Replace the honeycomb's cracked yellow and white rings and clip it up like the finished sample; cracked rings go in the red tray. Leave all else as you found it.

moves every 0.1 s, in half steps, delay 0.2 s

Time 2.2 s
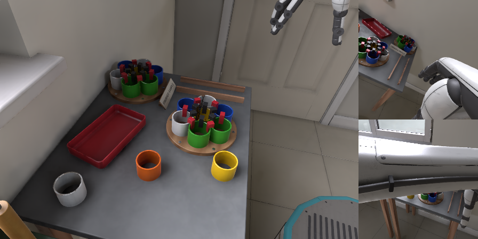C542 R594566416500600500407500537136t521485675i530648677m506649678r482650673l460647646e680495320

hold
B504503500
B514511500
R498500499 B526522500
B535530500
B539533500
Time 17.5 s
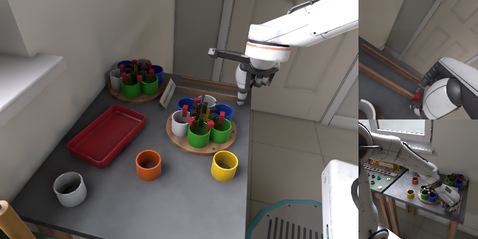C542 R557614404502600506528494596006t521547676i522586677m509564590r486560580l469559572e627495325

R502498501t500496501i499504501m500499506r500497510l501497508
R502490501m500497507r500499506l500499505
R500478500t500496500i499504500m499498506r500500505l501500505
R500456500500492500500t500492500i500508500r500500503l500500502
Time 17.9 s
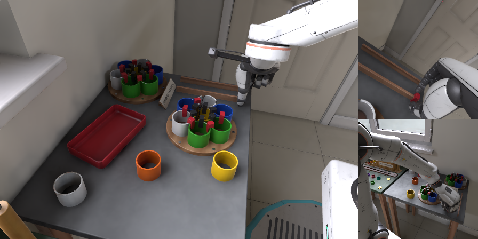C542 R557613405502600506528494596011t521543677i522590678m509562598r486558589l469556580e627495325

R499438497500482500500i500507500r500500503l501500502
R494444487500472500500m500501502r500500503l500500502
R483460475500466500500m500501502r500499502
R472466463500464500500m500501502r500499502l500499502
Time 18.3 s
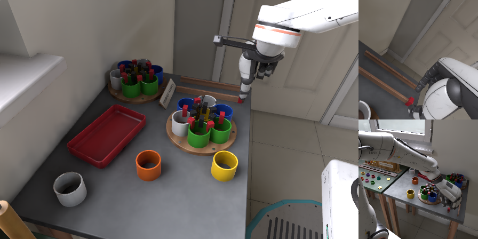C542 R556602403501600507516493598021t521536677i522597678m509560603r486558592l469556582e636495320

R466464457500464500500l501499501
R464470452499464502500m500501501l501499501
R461478447497462501500
R460488444497464501500
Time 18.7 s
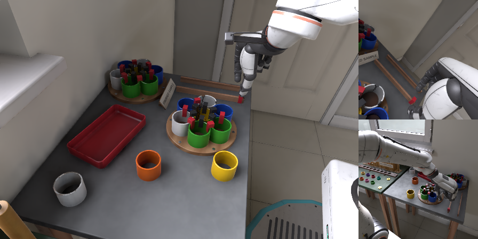C542 R549595394500600507489493599022t521535677i522598678m509561605r486557594l470556584e645496316

R458494443497464501500
R456500443497464501500
R456500445497464501500
R457500445497464501500
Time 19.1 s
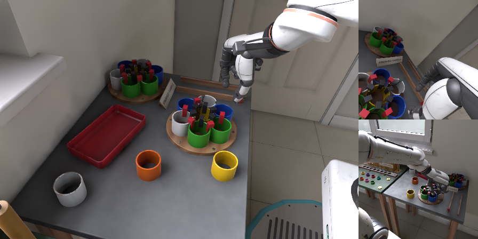C542 R540593382498600507462493592023t521535677i522598678m509562605r486557594l470555584e650497316

R459502446497462501500
R466508452497462501500
R474514466497466503500
R487510483497480503500
